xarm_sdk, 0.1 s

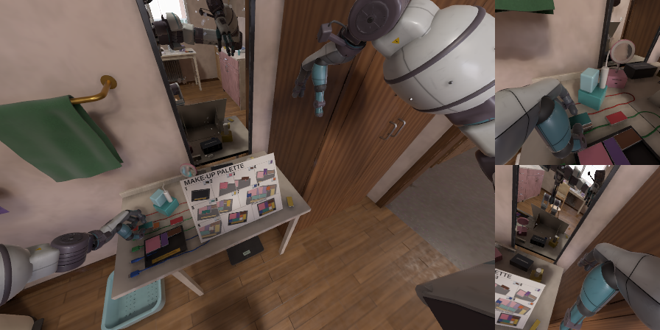R 614 -322 535, 0 0 -100, 100 0 0, 119, tips 21 -14 152, 30 130 154, 6 130 155. L 572 351 52, 9 -50 -86, -99 -15 -2, 11, tips 25 -35 134, 26 -79 135, 9 -55 79. Base. Camera 148 -18 759, 70 -16 -70, -22 -97 0
right.set_servo_cartesian([614.5, -322.0, 534.6, -179.9, 0.0, 90.1])
right.set_gripper_position(850)
right.move_thumb(21.3, -13.6, 151.9)
right.move_index(30.0, 129.6, 153.6)
right.move_middle(5.7, 130.3, 154.5)
left.set_servo_cartesian([571.7, 351.3, 51.8, -178.5, -30.7, -82.3])
left.set_gripper_position(82)
left.move_thumb(24.6, -34.9, 133.8)
left.move_index(26.1, -78.5, 135.0)
left.move_middle(8.5, -55.1, 79.5)
base.move(0.0, 0.0, 0.0)

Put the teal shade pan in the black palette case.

right.set_servo_cartesian([613.9, -322.1, 534.5, -179.9, 0.0, 90.1])
left.set_servo_cartesian([536.8, 319.2, 68.7, -178.1, -31.2, -80.0])
left.set_gripper_position(0)
left.move_thumb(25.4, -44.3, 129.9)
left.move_index(27.8, -69.5, 131.2)
left.move_middle(8.6, -54.6, 79.7)
